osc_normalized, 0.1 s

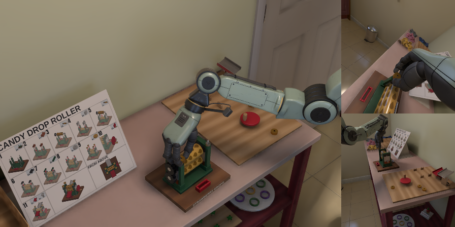R 550 442 171, 0 0 -100, 8 100 0, 16, tips 19 39 148, 31 75 150, 7 74 149, -13 52 67. Base. Camera -197 1321 1358, 51 -56 -66, -74 -67 0

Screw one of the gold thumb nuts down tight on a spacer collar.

[-0.002, 0.000, 0.003, 0.000, 0.002, -0.212, 0.97, 0.000, 0.000, 0.000, 0.000, 0.000, 0.000, 0.000, 0.000, 0.000, 0.000, 0.000, 0.000, 0.000, 0.000, 0.000]
